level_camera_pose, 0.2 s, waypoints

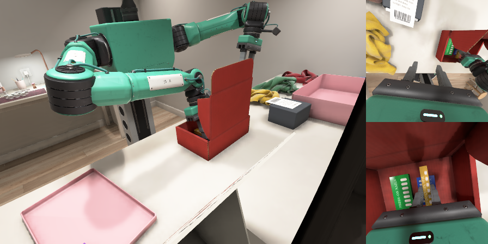R 58 375 601, 22 94 -26, -75 -1 -67, 19. L 244 189 800, -19 97 -17, -73 -26 -64, 50. Base. Camera 1184, -4 46 89, 100 9 0
R515594400522594474425499433019 L561547450481597483427474436050 B500500500

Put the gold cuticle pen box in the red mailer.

R515594400522594474425499433030 B500500499
